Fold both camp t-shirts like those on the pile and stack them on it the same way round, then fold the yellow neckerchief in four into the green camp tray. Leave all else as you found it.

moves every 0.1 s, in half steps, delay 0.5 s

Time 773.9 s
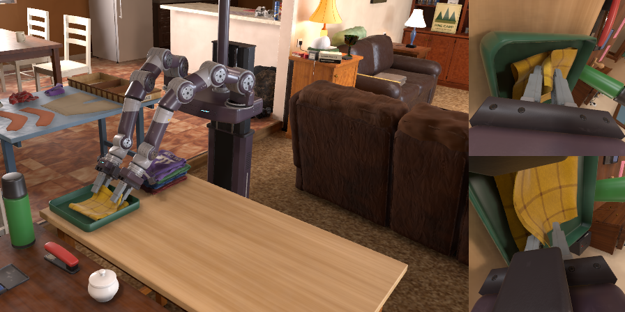C524 R371722643465572440458431441022e408626717 L396723626453572449457431442024e453623681

R510490517498500501500 L511490514498500501503
R511488514 L512490513
R511490514498500501503 L511488512498500501500
R511490514 L511488514
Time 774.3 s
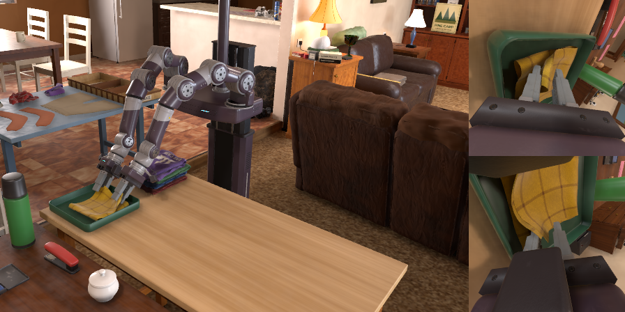C524 R373722645465572440458431442025e409625718 L397722627453572449457431442024e454621681

R511488514 L511488514498500501500
R511484514497500500500 L511486514
R512484516 L512484516498500501500
R511480514497498502500 L509476513497500502500
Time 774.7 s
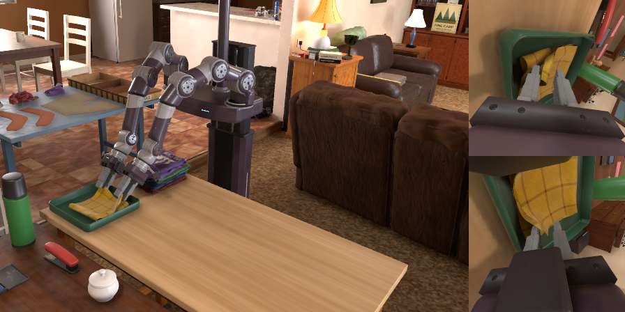C524 R375719648464571439458430442027e411621720 L400720630453571448458430443027e454617683

R509474513495498504500 L511474514495500504500
R511468512495500504500 L511470514496500505500
R510466510494500505500 L509468513496500505500
R506478508 L505478506497500502500
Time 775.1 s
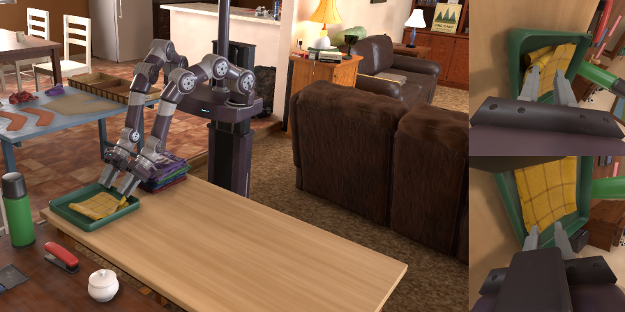C524 R377717651464570438459429443028e412619721 L402718633452570447458429443027e454615684

hold
hold
hold
hold
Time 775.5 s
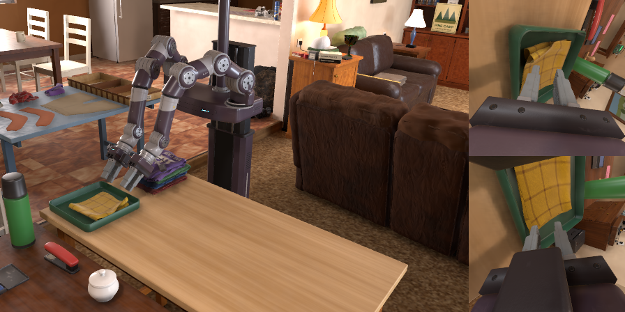C524 R379712654463568436460426445028e413613723 L404712636450567445460426445027e455609685

hold
R496474511497500502514 L512474499497500502515
R487450517494500505527 L521450495494500505528
R485442521494500505500 L526442491492500506500
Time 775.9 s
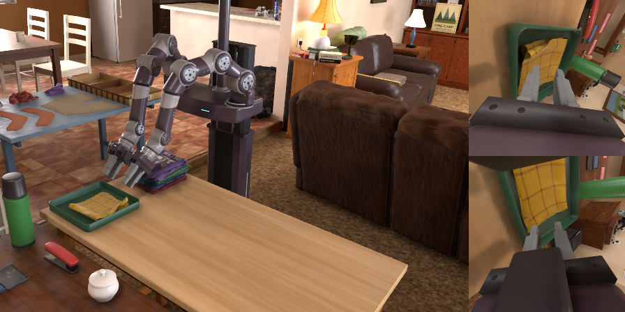C524 R380710654462566435461425446028e414612724 L404710637450566444461425446027e455607686

R484446522494500505512 L526446488492500506512
R479450523492500503500 L528450487494500505500
R478452521492500503506 L528452484494502505505
R476456525494500505500 L530456483494502505500
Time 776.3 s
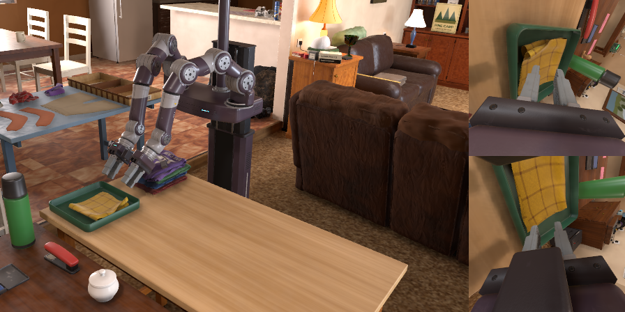C524 R379708655462565434462424447040e414610725 L405708636449565444462424447035e456606686

R476458528494500505505 L533458483494500505506
R474458529494500505500e493480535 L536458481494500505500
R471458529494500505506 L539460482495500504505
R470460530495500504500 L540460480495500504500
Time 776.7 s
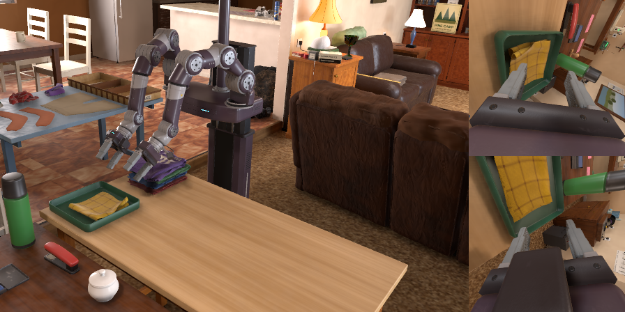C524 R375696660460560431464420451067e412601730 L411696634447560440465420451067e461597686

R467462532495500504505 L541462478494500505506
R465466533494500505500 L541466475494500505500
R463468534494500505505 L543466474494500505505
R462468536494500505500 L547468473494500505500
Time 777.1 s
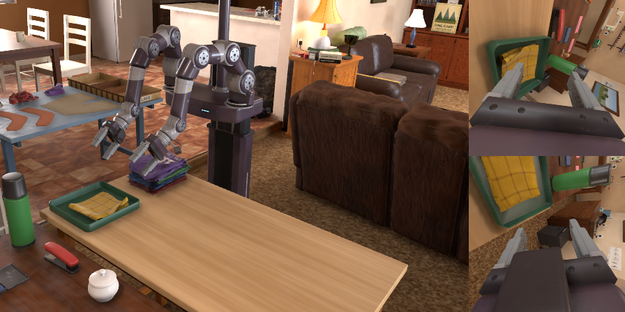C524 R369686666458555428468416456084e410594739 L419686630444555438467416456083e470589684

R463472534495500504500 L547472476495500504500
R477482522497500502500 L528482484497500502500
hold
hold
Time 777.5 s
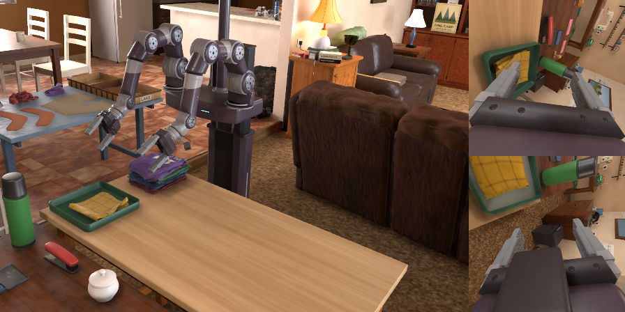C524 R362679672457551426470414459089e407590744 L427679625442551436470414459089e476585683

hold
hold
L502498503
hold
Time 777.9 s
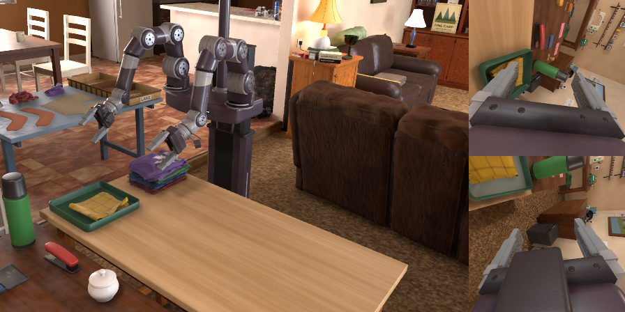C524 R355673679456547424472412462094e404587749 L435673620441547435472412462094e483582681

hold
hold
hold
hold
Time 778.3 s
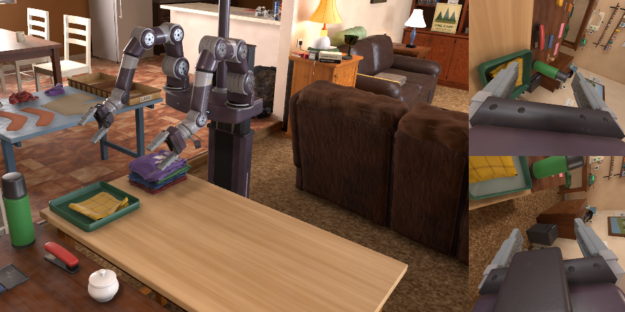C524 R354673679455547424472412462094e404587749 L435673620441547434472412462094e483582681

hold
hold
hold
hold
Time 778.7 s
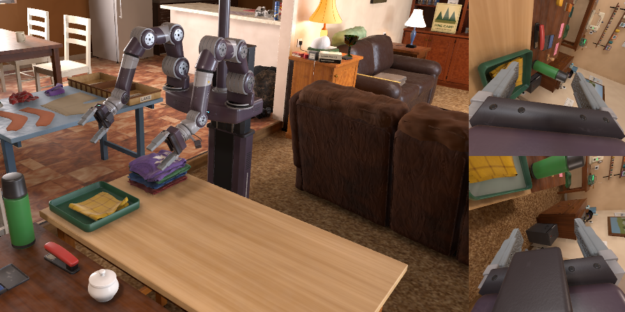C524 R354673679455547424472412462094e404587749 L435673620441547434472412462094e483582681

hold
hold
hold
hold
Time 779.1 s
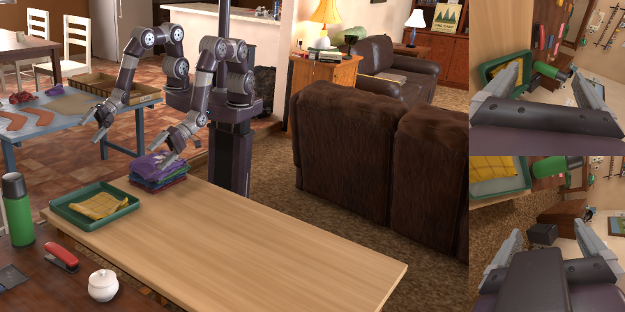C524 R354673679455547424472412462094e404587749 L435673620441547434472412462094e483582681

done
